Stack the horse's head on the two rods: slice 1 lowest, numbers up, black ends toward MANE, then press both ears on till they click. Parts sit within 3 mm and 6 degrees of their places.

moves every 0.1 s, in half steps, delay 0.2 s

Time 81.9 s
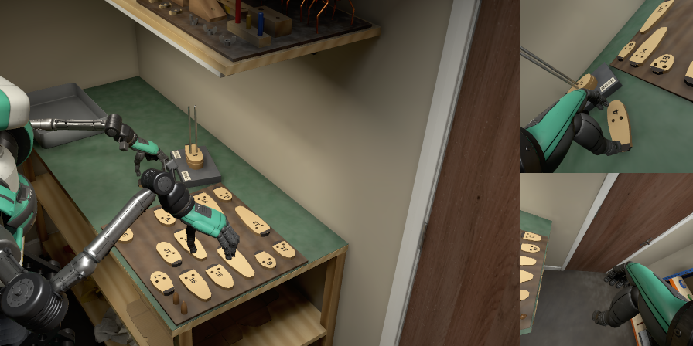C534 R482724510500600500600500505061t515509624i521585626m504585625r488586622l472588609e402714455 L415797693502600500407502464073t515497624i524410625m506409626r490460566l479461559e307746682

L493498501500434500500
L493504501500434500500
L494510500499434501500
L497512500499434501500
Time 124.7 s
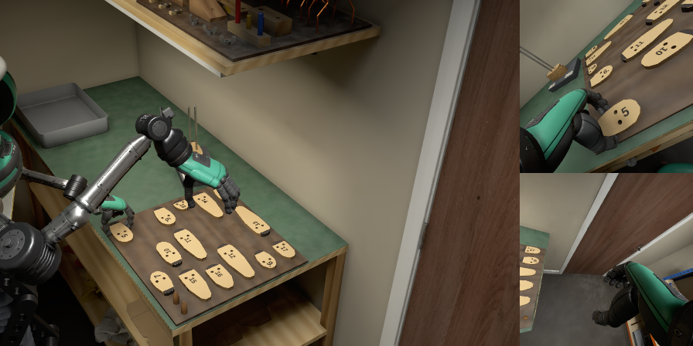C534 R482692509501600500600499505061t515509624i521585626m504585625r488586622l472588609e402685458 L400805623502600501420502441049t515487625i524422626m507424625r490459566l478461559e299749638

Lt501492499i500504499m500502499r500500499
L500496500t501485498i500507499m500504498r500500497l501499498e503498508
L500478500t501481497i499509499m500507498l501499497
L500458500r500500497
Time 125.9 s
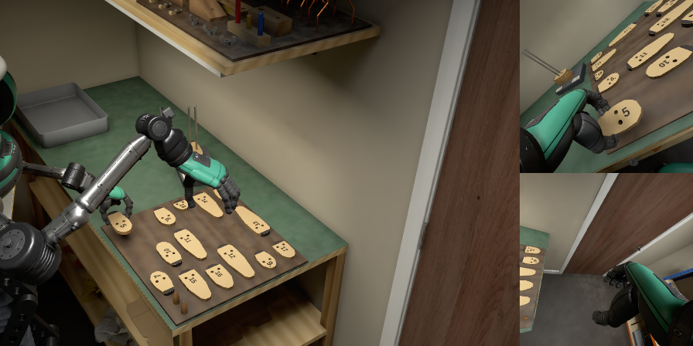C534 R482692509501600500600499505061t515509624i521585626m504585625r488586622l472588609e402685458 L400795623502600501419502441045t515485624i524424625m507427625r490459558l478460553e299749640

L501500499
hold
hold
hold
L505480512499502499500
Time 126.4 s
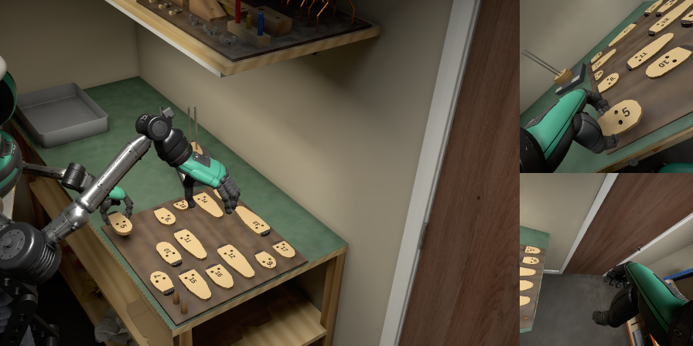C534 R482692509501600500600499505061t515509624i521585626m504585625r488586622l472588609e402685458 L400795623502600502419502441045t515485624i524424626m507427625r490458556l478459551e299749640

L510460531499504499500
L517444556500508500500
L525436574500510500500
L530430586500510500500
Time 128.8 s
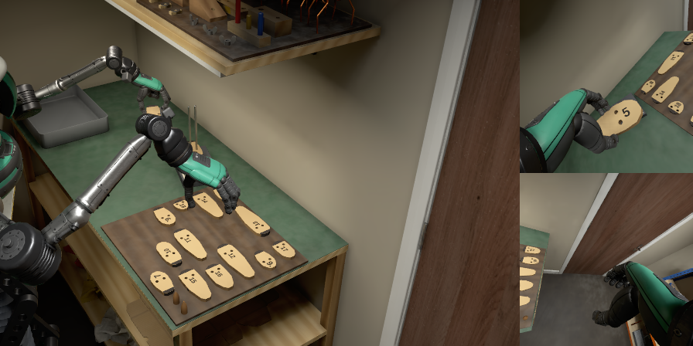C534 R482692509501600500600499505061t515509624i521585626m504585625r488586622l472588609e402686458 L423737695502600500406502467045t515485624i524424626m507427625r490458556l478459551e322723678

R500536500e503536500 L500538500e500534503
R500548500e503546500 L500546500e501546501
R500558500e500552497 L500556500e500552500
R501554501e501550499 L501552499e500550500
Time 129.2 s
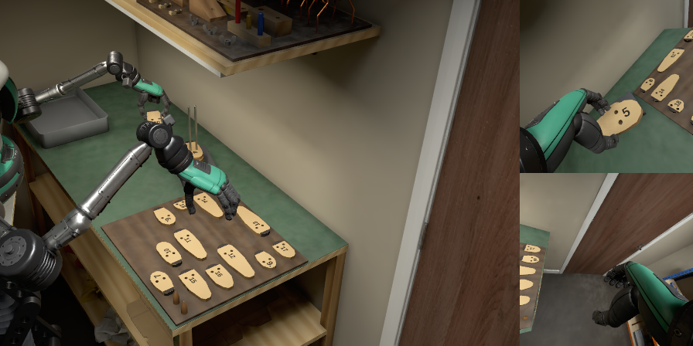C534 R482698509501600500600499505061t515509624i521585626m504585625r488586622l472588609e402689458 L423743695502600500406502467045t515485624i524424626m507427625r490458556l478459551e322726678

R500546500e503546500 L500546500e501546501
R500540500e504544501 L500540500e503542503
R500538500e506542500 L500538500e502540504
R500542500e506544500 L500540500e502542504
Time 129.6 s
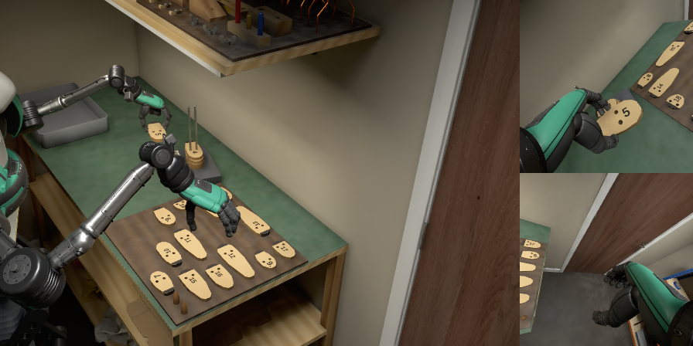C534 R482709510501600500600499505061t515509624i521585626m504585625r488586622l472588609e402700458 L423754695502600500406502467045t515485624i524424626m507427625r490458556l478459551e321737678

R499544499e506546500 L500542500499502501500e503546503
R499542499e504546498 L500544500e503546503
R500542500e506546500 L500542500500500500500e500546503
R500536500e507544501 L499536499e500544503
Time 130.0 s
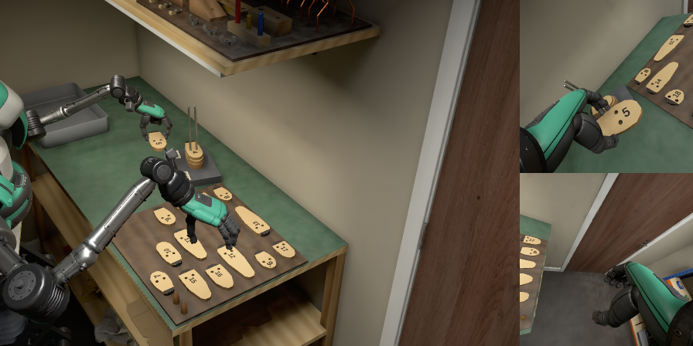C534 R482718510501600500600499505061t515509624i521585626m504585625r488586622l472588609e402710457 L423763695501600500405501468045t515485624i524424626m507427625r490458556l478459551e322746678

R497522500e509538502 L499522499e503536505
Re506520503 Le502518504
hold
hold
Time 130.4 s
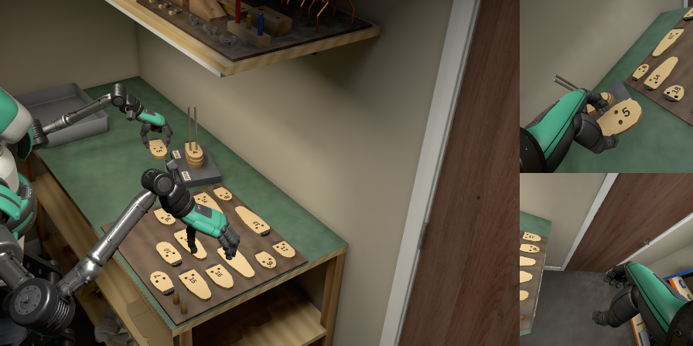C534 R482724509501600500600499505061t515509624i521585626m504585625r488586622l472588609e404719457 L423770695501600500405501467045t515485624i524424626m507427625r490458556l478459551e322755679

hold
hold
L505486515
L512468532
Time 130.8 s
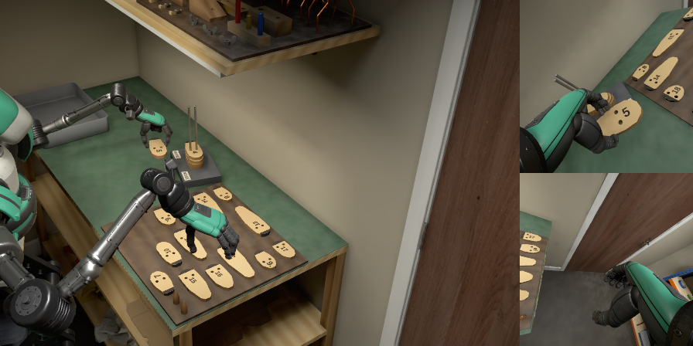C534 R482724510501600500600499505061t515509624i521585626m504585625r488586622l472588609e404719457 L422769695502600500405502468045t515485624i524424626m507427625r490458556l478459551e322755679

L517446550
L520436561
L521424570
L522422571
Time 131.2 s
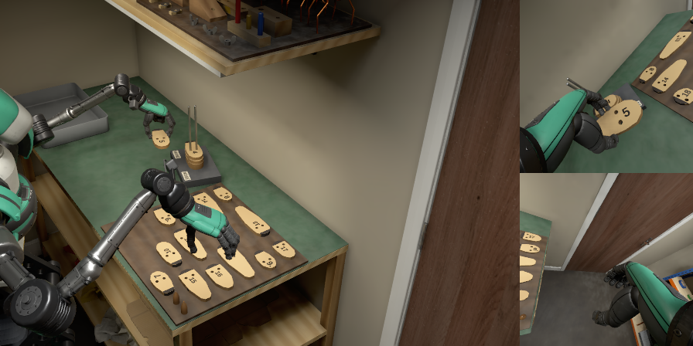C534 R482724510501600500600499505061t515509624i521585626m504585625r488586622l472588609e404719457 L425761702501600500405501468045t515485624i524424626m507427625r490458556l478459551e326752682

L524424570501500499500
L522430565
L518444554
L515462540
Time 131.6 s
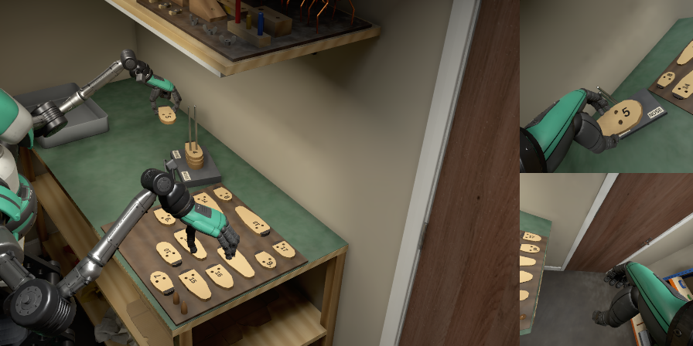C534 R482724510501600500600499505061t515509624i521585626m504585625r488586622l472588609e404719457 L430746717501600500405501468045t515485624i524424626m507427625r490458556l478459551e337742685

L510484525t502482498i499511498m499507499r500499499l500499500
L505498515
L502504507
hold
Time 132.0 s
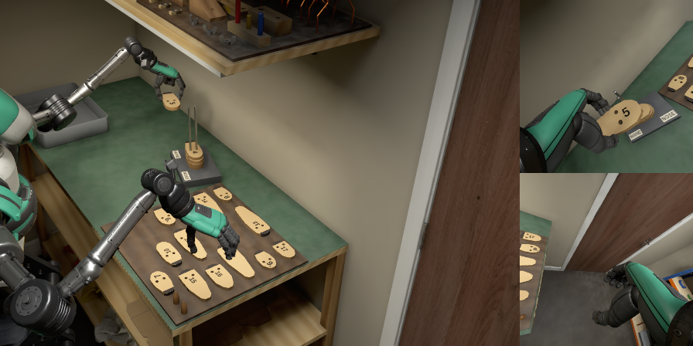C534 R482724510501600500600499505061t515509624i521585626m504585625r488586622l472588609e404719457 L432739725502600500405501468045t515485624i524424625m506427625r490457556l478458551e345735685

L500500500
hold
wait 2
L517502502
L537502504
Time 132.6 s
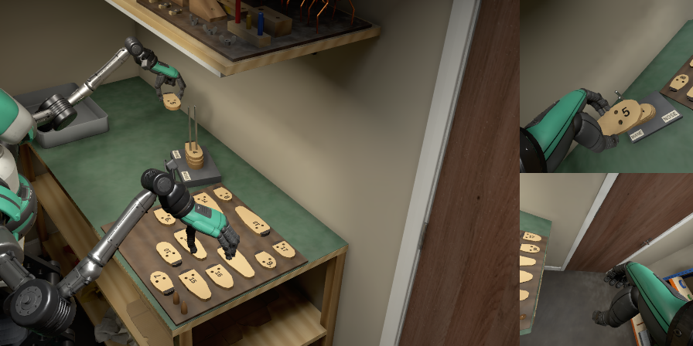C534 R482724510501600500600499505061t515509624i521585626m504585625r488586622l472588609e404719457 L432739725502600501405502468045t515485625i524424625m506427625r490457556l478458551e346735685

L553502504
L561502504
L560502505
L551502506
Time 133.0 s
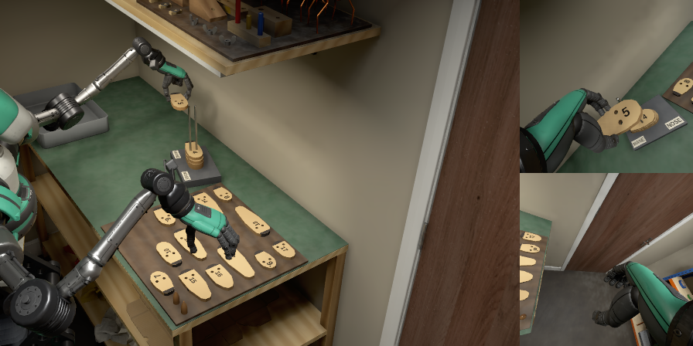C534 R482724510501600500600499505061t515509624i521585626m504585625r488586622l472588609e404719457 L440740726502600500405502468045t515485625i524424625m506427625r490457556l478458551e352733683

L533506503
L516512501
L504516501
L500516500
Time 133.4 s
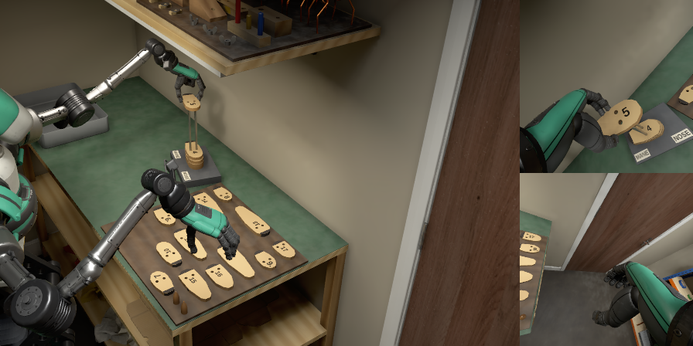C534 R482724510501600500600499505061t515509624i521585626m504585625r488586622l472588609e404719457 L450741727502600500405502468045t515485625i524424625m506427625r490457556l478458551e362728679

L500510500
hold
hold
hold
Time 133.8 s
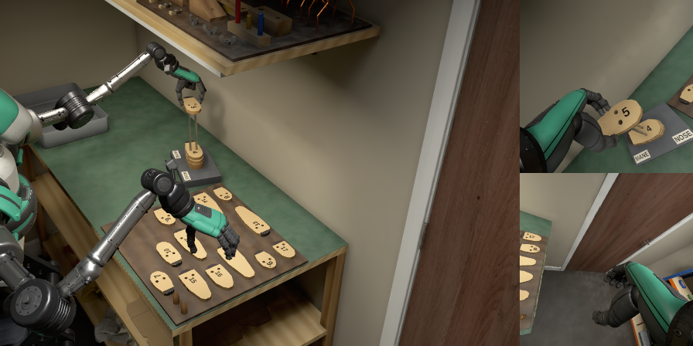C534 R482724510501600500600499505061t515509624i521585626m504585625r488586622l472588609e404719457 L450744728502600501405502468045t515485625i524424625m506427625r490457556l478458551e362730679

hold
hold
hold
L497498500
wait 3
L500510500t501482497i499509499m500508498
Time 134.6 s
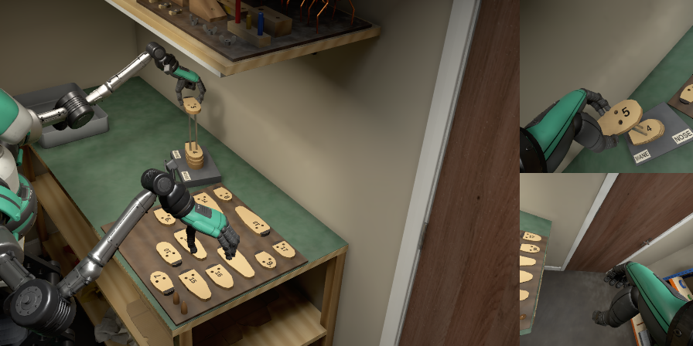C534 R482724510501600500600499505061t515509624i521585626m504585625r488586622l472588609e404719457 L450744728502600501405502468045t515485625i524424625m506427625r490457556l478458551e362730679

L500528500
L500552500
L499574501
L500586503
L500592500
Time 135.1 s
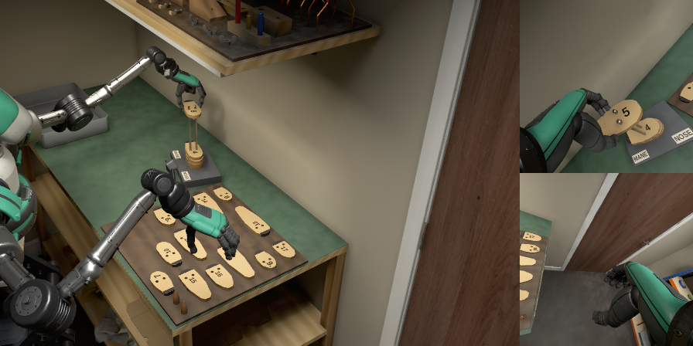C534 R482724510501600500600499505061t515509624i521585626m504585625r488586622l472588609e404719457 L450750727502600501405502468045t515485625i524424626m506427625r490457556l478458551e360733679

L500594500
L500594500
L500586500
L500574500
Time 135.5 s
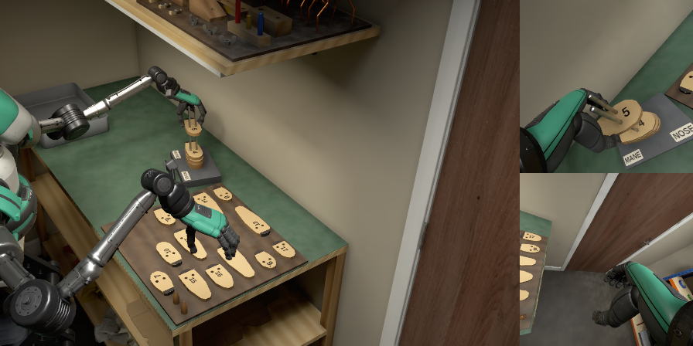C534 R482724509501600500600499505061t515509624i521585626m504585625r488586622l472588609e404719457 L450768728502600500405502468045t515485625i524424626m506427625r490457556l478458551e357741678

L499556501
L500540500
L500526500
L500514500
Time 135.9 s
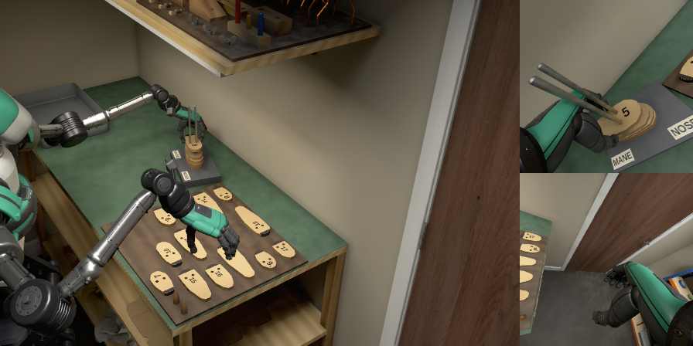C534 R482724510501600500600499505061t515509624i521585626m504585625r488586622l472588609e404719457 L450784728502600500405502468045t515485625i524424626m506427625r490457556l478458551e356747677

L500502500500502500500
hold
hold
hold
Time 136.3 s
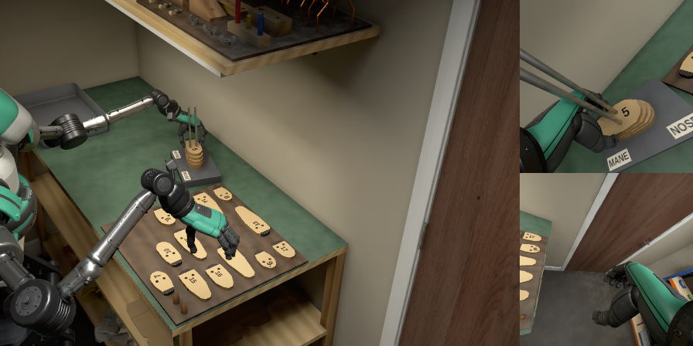C534 R482724510501600500600499505061t515509624i521585626m504585625r488586622l472588609e404719457 L450788728502600500405502468045t515485624i524424626m506427625r490457556l478458551e356748676

Lt501491499i500505499m500504499
L500502500t501500500i500501500m500501500
Lt500501500i500499500m500499500
Lt500501500i500498500m500498500
Lt500501500i500497500m500497500
L499496501t500502500i500497500m500497500
L495480506500498500500t500507500i500492500m500490500r500502504l501502502
